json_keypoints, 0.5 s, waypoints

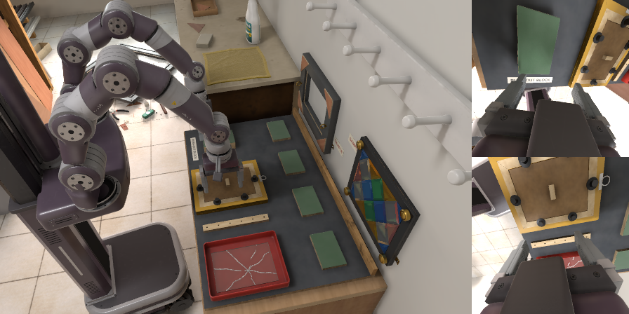R 411 -250 135, 0 0 -100, 99 -17 0, 94. L 425 40 108, -6 -32 -94, -16 -93 33, 94. Base. Camera 261 -909 923, 20 68 -71, 94 -33 -5
{"right": {"points": [411.6, -249.2, 254.6, 355.2, -239.9, 134.8, 467.1, -259.1, 134.4]}, "left": {"points": [432.2, 78.7, 221.8, 415.7, -13.0, 127.2, 433.5, 93.2, 89.8]}, "base": [0.0, 0.0, 0.000]}

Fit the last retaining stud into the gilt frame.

{"done": true}
